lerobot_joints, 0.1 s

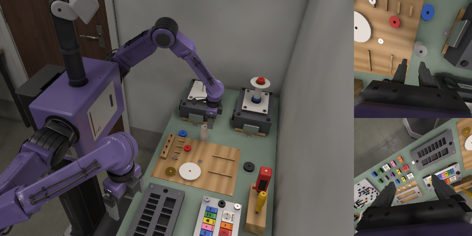R joints 159 79 48 123 64 134 -170, 369 -330 374, 0 0 -100, 29 96 0, 94. L joints 135 -1 -12 103 25 -40 -8, 496 318 130, 0 0 -100, -4 100 0, 32. Torso joints 781. Base. Camera 628 -732 1092, -21 72 -66, 96 29 1
{"right_j1.pos": 159.2, "right_j2.pos": 78.7, "right_j3.pos": 47.9, "right_j4.pos": 122.6, "right_j5.pos": 64.4, "right_j6.pos": 134.2, "right_j7.pos": -170.2, "right_grip.pos": 100, "left_j1.pos": 135.5, "left_j2.pos": -0.5, "left_j3.pos": -11.6, "left_j4.pos": 102.8, "left_j5.pos": 25.1, "left_j6.pos": -39.5, "left_j7.pos": -7.9, "left_grip.pos": 34, "t1.pos": 781.4, "forward.pos": 0.0, "left.pos": 0.0, "turn_left.pos": 0.0}

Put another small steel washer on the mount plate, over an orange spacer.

{"right_j1.pos": 159.1, "right_j2.pos": 78.7, "right_j3.pos": 48.0, "right_j4.pos": 122.6, "right_j5.pos": 64.4, "right_j6.pos": 134.1, "right_j7.pos": -170.1, "right_grip.pos": 100, "left_j1.pos": 133.0, "left_j2.pos": -8.5, "left_j3.pos": -4.8, "left_j4.pos": 103.7, "left_j5.pos": 27.5, "left_j6.pos": -35.9, "left_j7.pos": -2.3, "left_grip.pos": 34, "t1.pos": 781.4, "forward.pos": 0.0, "left.pos": 0.0, "turn_left.pos": 0.0}
